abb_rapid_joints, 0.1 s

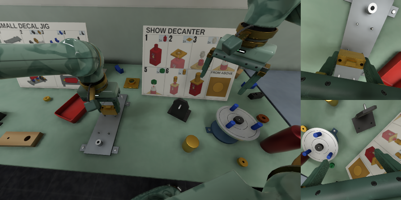R joints 128 75 -86 128 -119 135 -114, 395 -322 983, 0 0 -100, 87 50 0, 110. L joints 121 22 -104 106 129 -93 90, 485 56 869, 0 0 -100, 32 95 0, 57. Torso joints 182. Base. Camera 213 -23 1208, 61 -19 -77, -31 -95 0
T_ROB_R: MoveAbsJ [128.3,74.7,-85.9,128.2,-119.4,135.0,-113.7], vmax, fine, tool0;
T_ROB_R: g_MoveTo 110.0;
T_ROB_L: MoveAbsJ [121.4,21.9,-104.3,105.9,129.2,-93.3,90.4], vmax, fine, tool0;
T_ROB_L: g_MoveTo 57.4;
Set_torso [181.9];
Set_base [0.0,0.0,0.0];

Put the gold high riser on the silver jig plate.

T_ROB_R: MoveAbsJ [128.3,74.8,-85.9,128.2,-119.5,135.0,-113.8], vmax, fine, tool0;
T_ROB_L: MoveAbsJ [120.0,24.1,-103.9,105.6,128.2,-94.2,85.2], vmax, fine, tool0;
T_ROB_L: g_MoveTo 47.6;
